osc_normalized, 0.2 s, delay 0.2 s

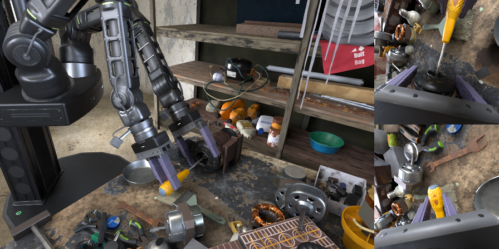R 451 -436 56, 42 -35 -84, -61 58 -55, 31. L 557 -319 60, 44 -47 -77, -56 52 -64, 103. Camera 439 -936 496, 9 89 -45, 100 -9 2

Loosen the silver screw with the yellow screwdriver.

[0.003, 0.000, 0.003, -0.185, -0.189, 0.006, 1.00, 0.002, -0.001, 0.002, 0.055, 0.050, 0.002, -0.70]
